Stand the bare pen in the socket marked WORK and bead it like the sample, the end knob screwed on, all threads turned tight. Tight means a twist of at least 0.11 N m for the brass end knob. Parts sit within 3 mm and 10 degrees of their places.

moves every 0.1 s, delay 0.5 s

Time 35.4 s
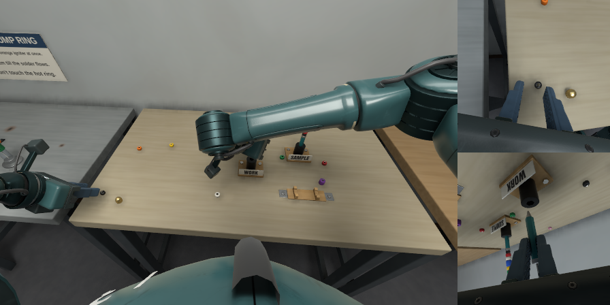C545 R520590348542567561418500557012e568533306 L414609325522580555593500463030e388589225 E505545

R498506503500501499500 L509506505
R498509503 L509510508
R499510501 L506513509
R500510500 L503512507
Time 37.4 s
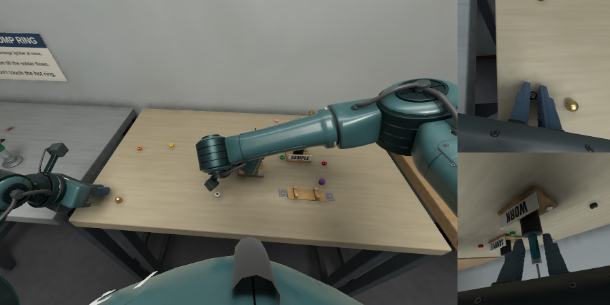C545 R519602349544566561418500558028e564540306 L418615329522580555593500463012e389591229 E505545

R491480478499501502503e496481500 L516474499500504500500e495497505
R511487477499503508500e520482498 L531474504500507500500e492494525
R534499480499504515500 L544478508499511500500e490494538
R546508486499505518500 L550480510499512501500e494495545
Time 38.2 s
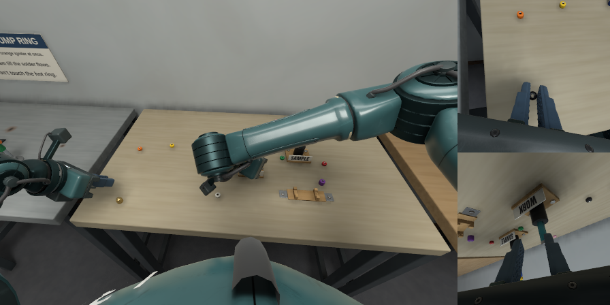C545 R522596339537571560421491560031e573534305 L431603330528581552589500454012e385588239 E505545

R535509511499504518500 L551480510500512500500e529503551
R534509512499505518500 L551480510500512499500e533502549
R534509513499505519500 L551480510500512499500
R533508512499504519500 L551480510500512500500
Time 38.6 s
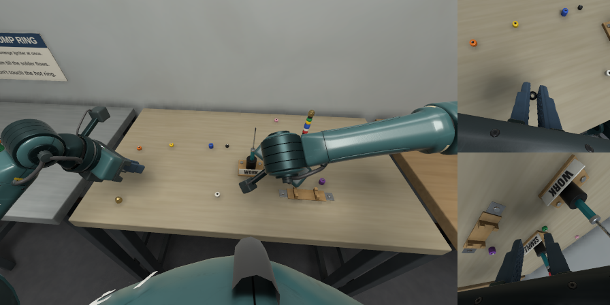C545 R540600337520580557431471566031e600536295 L452594334536581546579500438012e388587260 E505545

R534508512499504518500 L551480510500512500500
R533508512499505518500 L551480510500512499500
R532508512499505518500 L549481510500512499500
R529506511499504517500 L544483509500511499500e537488526
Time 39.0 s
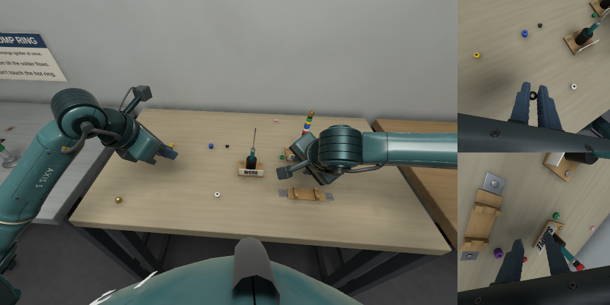C545 R555603342501583555446454570031e619540278 L474586338544581539566500425012e402588281 E505545

R525504509499503514500 L537485507500509499500e532489519
R518503507500502510500 L526489505500506500500e522491513
R511502504499504508500 L515494503501503500500
R504501502494518515500 L507497501
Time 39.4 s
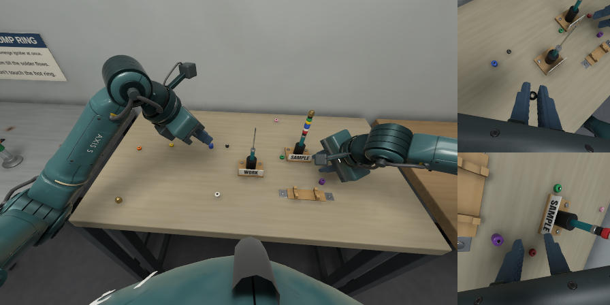C545 R569607347483582555464443574031e628542264 L496577341550581530552500414012e419583298 E505545

R501500501488534523500
R500500500485541528500e500501500
R499500499485542530500
R499500500485542530500
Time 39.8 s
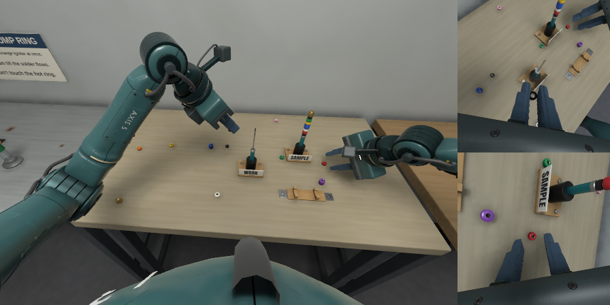C545 R577608350471579555478439576031e630543259 L508573343553581525543500410012e429579304 E505545

R500500500485541529500
R500500500486536525500
R500500500489528519500
R500500500494516511500
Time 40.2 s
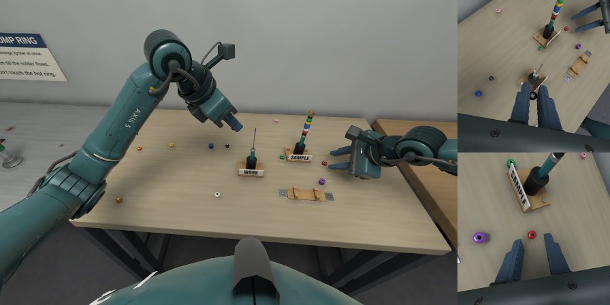C545 R578608350471578555543459580031e630544258 L509572343553581526543500410012e429579304 E505545

R500500500
hold
hold
R498504504 L505500502
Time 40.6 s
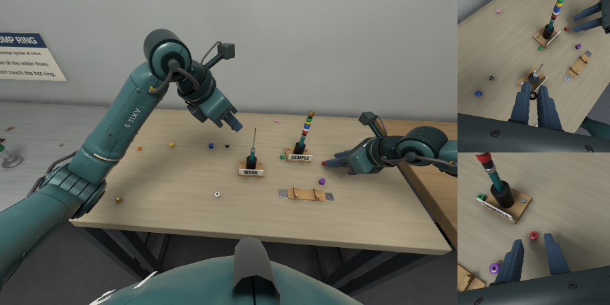C545 R578608350471578555587497550031e630546258 L509572343553581526543500410012e429579304 E505545

R496509508 L511500504
R494512510 L520501507
R494513510 L526501509
R496510509 L526501508
R498507506500500500479 L520502506
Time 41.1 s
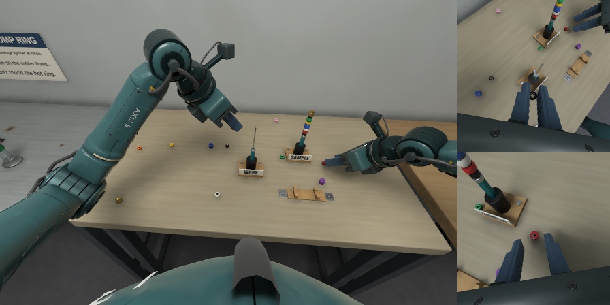C545 R578608350471578556589501546031e630546258 L509572344553581526543500410012e430579304 E505545

R499504503 L511505504
L504507502
L501510500
L500514500
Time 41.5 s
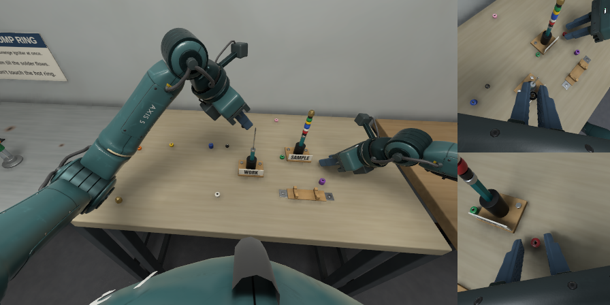C545 R575613354471578555589501546031e628549263 L518572346553581525543500410012e437576307 E505545

L500522500
L500529500e496516489
L500531500e497517488
L500529500500501500500e496514489
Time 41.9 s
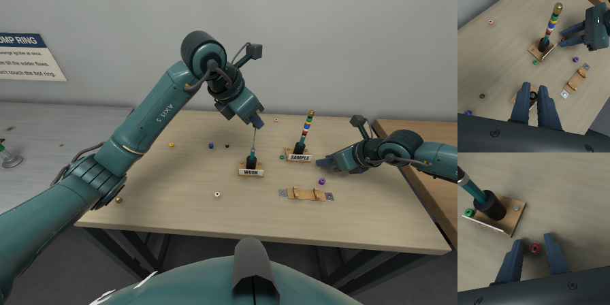C545 R575614356471578556589501546030e627549264 L522575348553581526543500410012e439577307 E505545

R500500500500500500495 L499522500
L499514500500500500518
L500507500
hold
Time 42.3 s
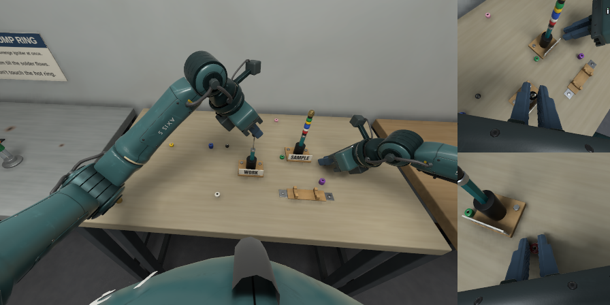C545 R575614356471578556589501546014e627549264 L522585348554580526543500410012e437583303 E505545

hold
hold
hold
hold
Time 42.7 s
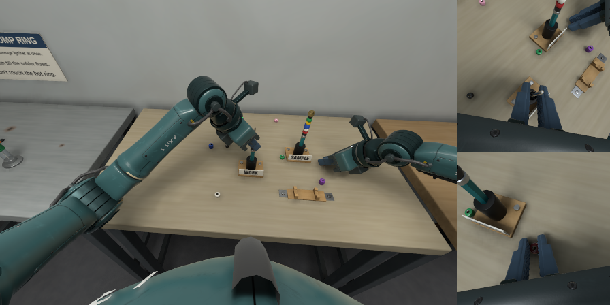C545 R575615356471578556589501546013e627549264 L522593348554580525542500409018e436586300 E505545

R500495499 L496498498
R500489497 L490497495
R496478495500499500500e504489495 L480496489
R489471493500497500500e503487497 L473498483500501500500
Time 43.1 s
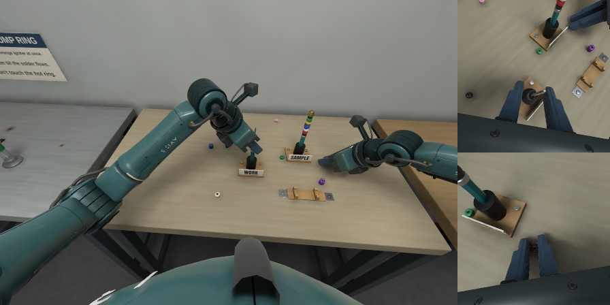C545 R575615356471578556589501546013e627549264 L522593348554580525543500410030e436586300 E505545

R476468491500494500500 L468509477500503500500
R463469490500492500500 L467521472500504500500
R456469490500491500500 L468527469500505500500
R456469490500491500500 L469527469500505500500e464512464
R457469490500490500500 L472525472499505500500e468509466
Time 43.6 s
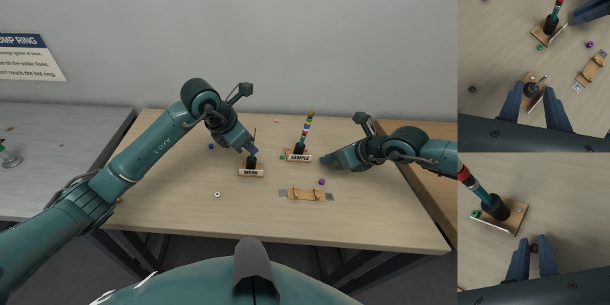C545 R574608354470578555588501547013e628546262 L516592345554580525543500410030e429587298 E505545

R457469490500490501500 L476520477499504500500
R456469490500490501500e487487521 L483514484500503500500
R457470490500491500500 L490508490
R462473491500492500500 L496504496
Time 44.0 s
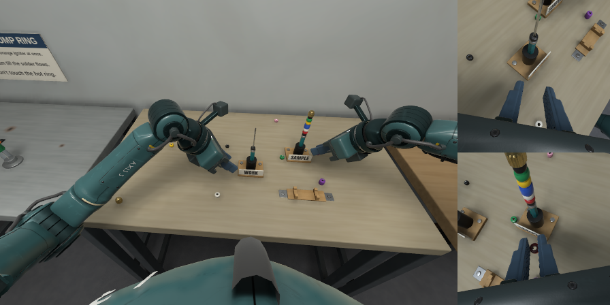C545 R558595350464578552582500557013e627542266 L502601333555580523537501407030e413593284 E505545

R469478492499493500500 L499502499
R478484495499495501500
R487490497500497501500 L500500500
R494495499
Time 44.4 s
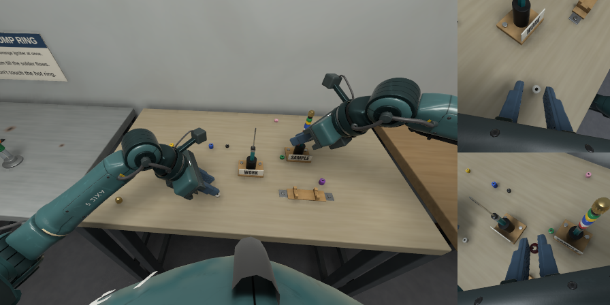C545 R540581345457578546573501568013e621537275 L493608324557580520532500405030e403594275 E505545

R498499499
hold
hold
R496500504 L505503501
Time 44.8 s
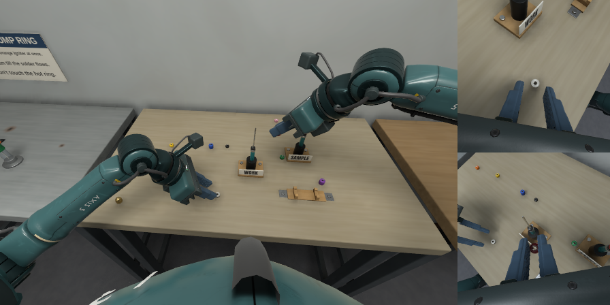C545 R528573342453578541567501574013e617534280 L493609323557580520532500405030e403594274 E505545

R490500509 L510507501
R483501515 L511511502
R479501518 L510512503
R482502514 L507511502
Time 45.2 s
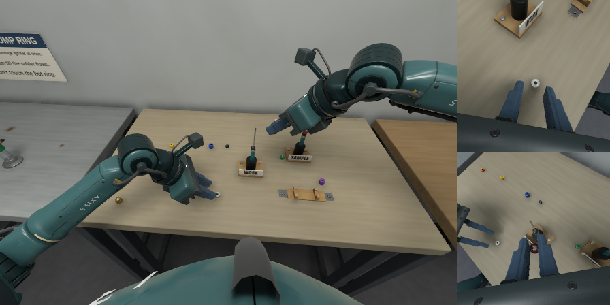C545 R527572342452578541567501575013e617534280 L492609324557580520532500405030e403594274 E505545

R489505509 L505507502500500500480
R495507504 L503503500
R498510501e499502501 L501501500
R500517500e500503500
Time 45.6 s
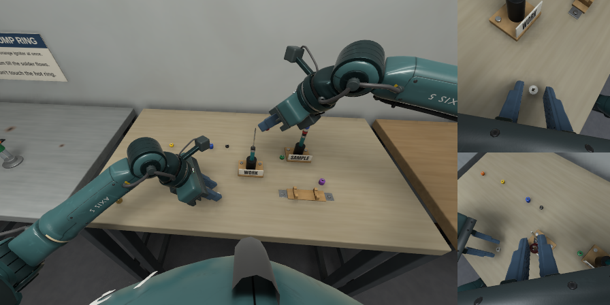C545 R520573348452578541567502575013e611534287 L497613324557580519532500405030e407596275 E505545

R500523500
R500529499
R500530500 L500500500500500500495
R500524500
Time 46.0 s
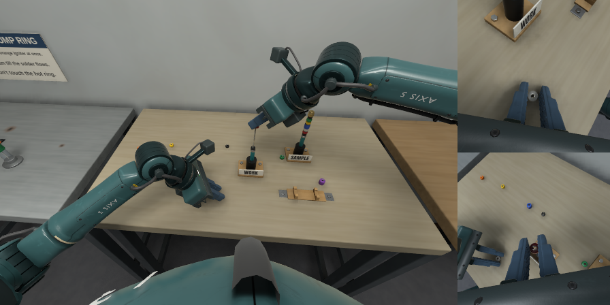C545 R517576350452578541567501575013e608535289 L498614325557580519532500405014e408597275 E505545

R500515500500500500517
R500507500
hold
hold
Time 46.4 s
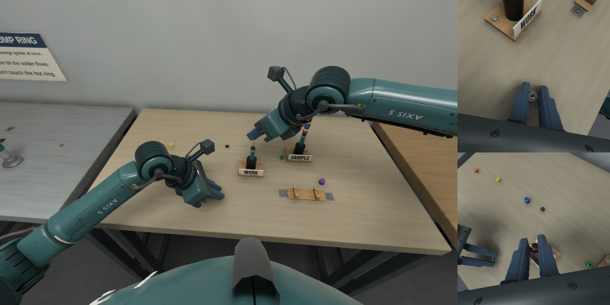C545 R517587350452578541567501575013e608540289 L498614325557580519532500405014e408596275 E505545

hold
hold
R503499497 L499496500
R507498494 L498490500
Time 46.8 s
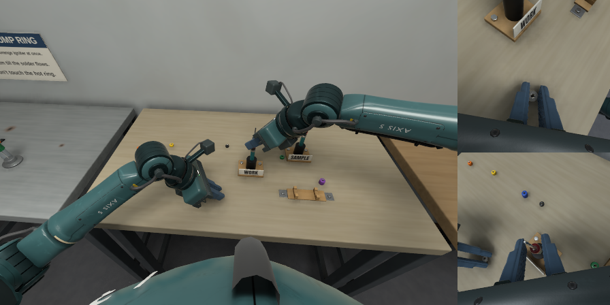C545 R517591350452578541567501575030e607542289 L498614325557580519532500405014e408596275 E505545

R513495489 L498480501
R518494483 L500471504500499500500
R522495475 L507464511500498500500
R523497470500501500500 L514461518500497500500
R521498471500502500500 L518459522500496500500
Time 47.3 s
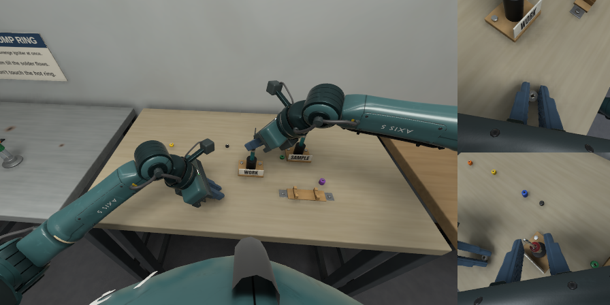C545 R519590349452578541567501574030e609542288 L498612325557580519532500405014e407596276 E505545

R517499475500502500500 L519459523500496500500
R511500483 L518459523500496500500
R507501490 L517460523500496500500e529479529
R503501495 L515465520500497500500e526481524
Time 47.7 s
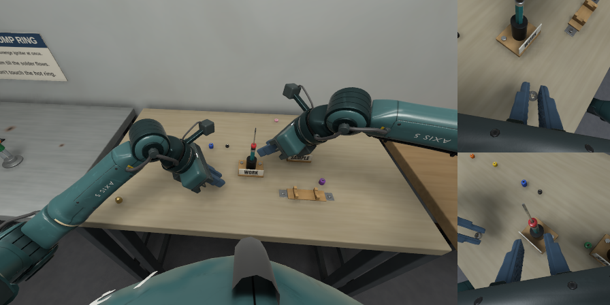C545 R527588339453578542567501574030e618541279 L500598329556580521535500406014e412592285 E505545

L513471516501497500500
L509480511
L505488507
L502495503500499499500
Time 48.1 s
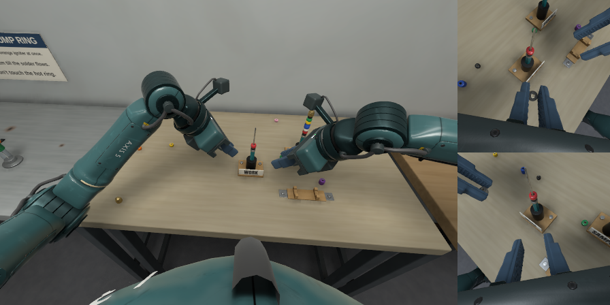C545 R532588331454578543569501573030e623541272 L508581339554580524540500408014e424584299 E505545

hold
L500500500500500500500
hold
L501500500
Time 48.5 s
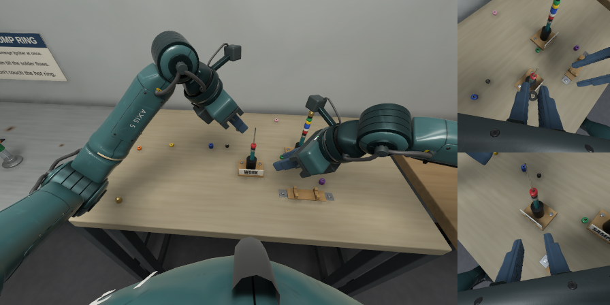C545 R533588331453578543568501573030e624541271 L512572344554580526542501409014e431577305 E505545

L505500502
L510501504
L518502507
L523502509
L519503508
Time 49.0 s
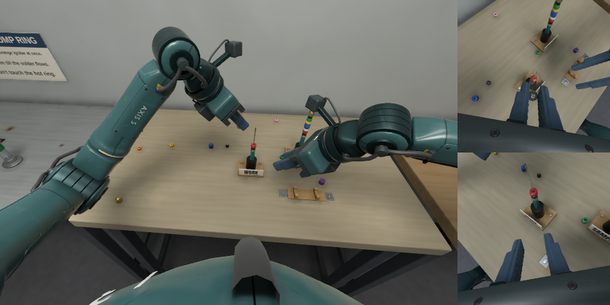C545 R533588331454578543568501573030e624541271 L512571344554580526543500410014e431577305 E505545

L511506505
L504508502
L501510500
L500514500
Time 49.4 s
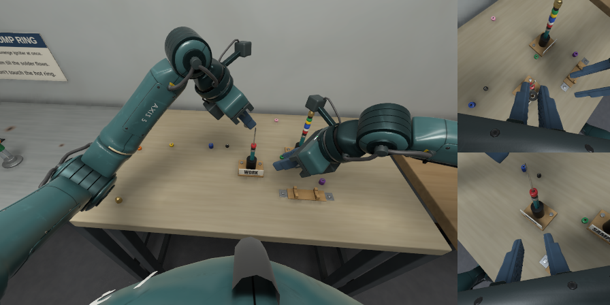C545 R533588331454578543568501573030e624541271 L519572346554580525543500410014e437576307 E505545

L500520500
L500525500
L500526500e497515489
L500522500
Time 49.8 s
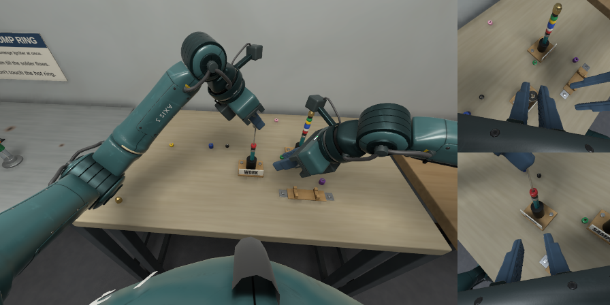C545 R533588331454578543568501573030e624541271 L522575348554580526543500410014e438577307 E505545

L500514500500500500516
L500507500
hold
hold
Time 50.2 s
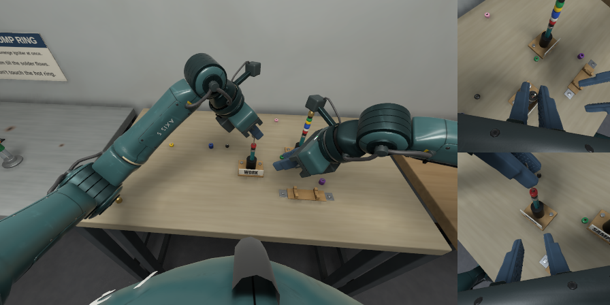C545 R533588331454578543568501573030e624541271 L522585348554580526543500410014e436582304 E505545

hold
hold
L496498498
L490497496
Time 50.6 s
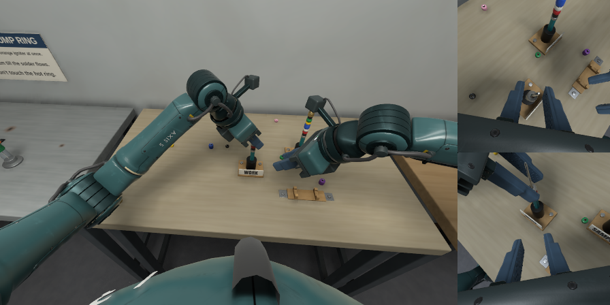C545 R533589331454578543568501573030e624541271 L522589348554580526543500410030e436584302 E505545

L481496493
L474497494500499500500
L468507506500495499500
L466519520501492499500
L465525528501491499500
L465525530501491499500e483508486
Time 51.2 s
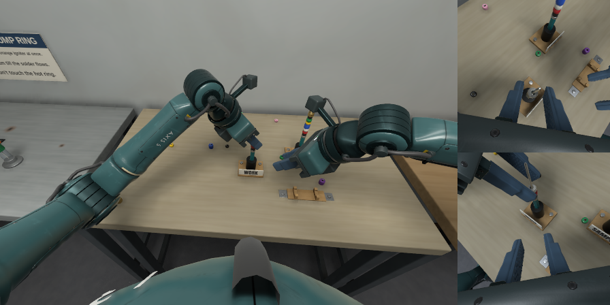C545 R533589331453578543568501573030e624541271 L519588347554580526543500410030e432584301 E505545

L466525529501491499500
L467525528501491499500
L471522525501492499500
L476518521501493499500
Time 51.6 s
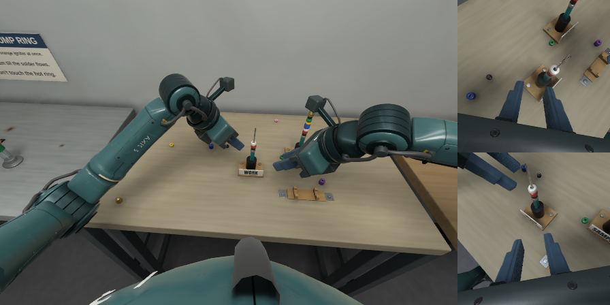C545 R533588331453578543568501573030e624541271 L506593351553579531550500413030e422586296 E505545

L483512514501495499500
L490507508501497500500
L495503504
hold
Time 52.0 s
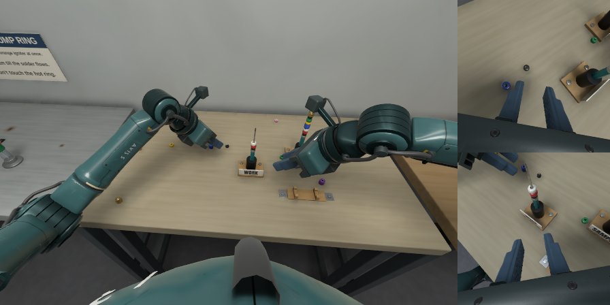C545 R533588331453578543568501573030e624541271 L492603364550578538561500421030e416589291 E505545

hold
hold
L506503501
L511507503
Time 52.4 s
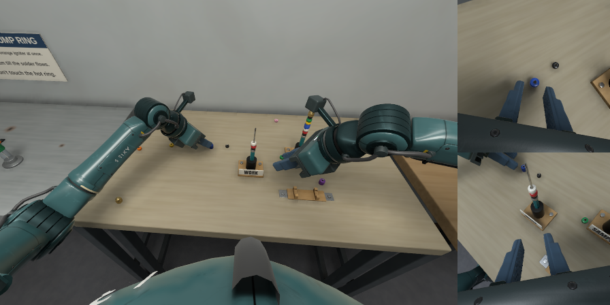C545 R533588331454578543568501573030e624541271 L486608369548577542566500425030e415589290 E505545

L512511505
L511513506
L508512506
L505508504
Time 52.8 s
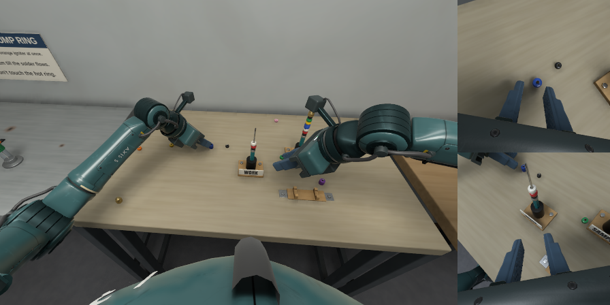C545 R533588331454578543568501573030e624541271 L487608370548577542566500425030e416589290 E505545

L502504502
hold
hold
L500500500500500500481
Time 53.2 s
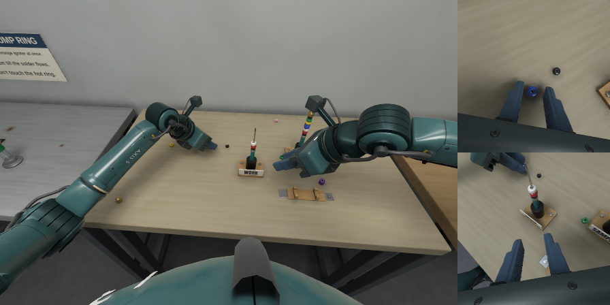C545 R533588331454578543568501573030e624541271 L491613372548577542566500425030e420590292 E505545

hold
hold
hold
hold
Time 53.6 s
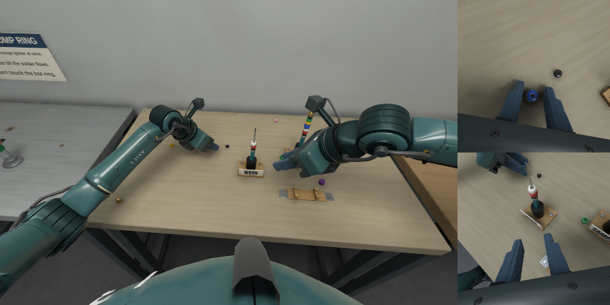C545 R533588331454578543568501573030e624541271 L492614373548577542566500425030e420590292 E505545

hold
L500500500500500500494
L500500500500500500504
hold
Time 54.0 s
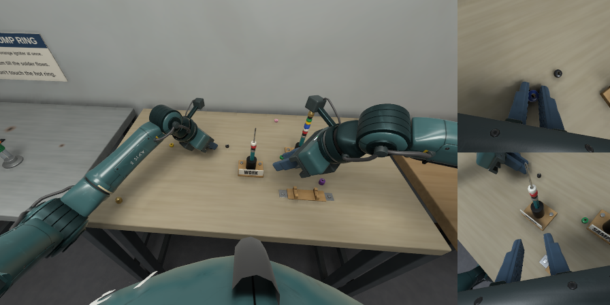C545 R533588331454578543568501573030e624541271 L492614373548577542566501425015e420590292 E505545

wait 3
L499494499
L498488497
L500478493
L504469488500502499500
L513463481500505499500e501494507
L521462475499508500500e506494509
L526461471499509500500
L527460471500509500500
L526461471500509500500
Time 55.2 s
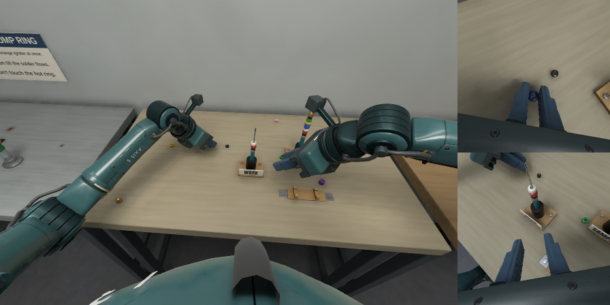C545 R533589331454578543568501573030e624541271 L492608370548577542566500424015e419589293 E505545

L526462471499509500500
L523466474499508500500
L519472479500506500500
L513480485500504499500
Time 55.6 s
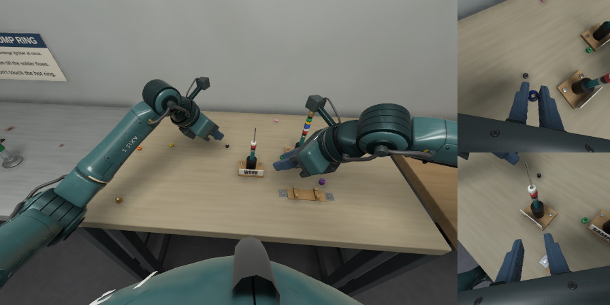C545 R533588331453578543568501573030e624541271 L500591359553577536557500418015e422585297 E505545

L508487491500503499500
L504494496
hold
hold
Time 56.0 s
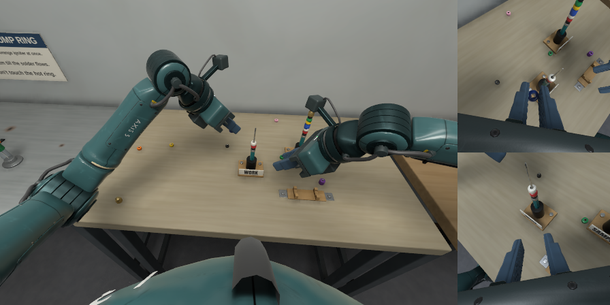C545 R533588331454578543568501573030e624541271 L510576347556577530546500411015e427580303 E505545

hold
L504501502
L509501504
L517501507
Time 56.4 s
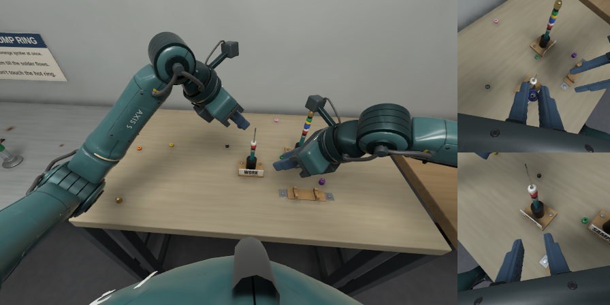C545 R533588331454578543568501573030e624541271 L513571344558577528543500410015e429578304 E505545

L521502509e520498505
L517503507
L511505504500500500500
L505507503
L502509501
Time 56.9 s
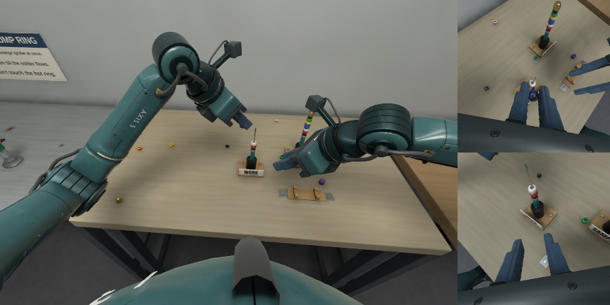C545 R533588331454578543568501573030e624541271 L516571345558577528543500410015e432577306 E505545

L500513500
L499516500
L499521500
L500523500
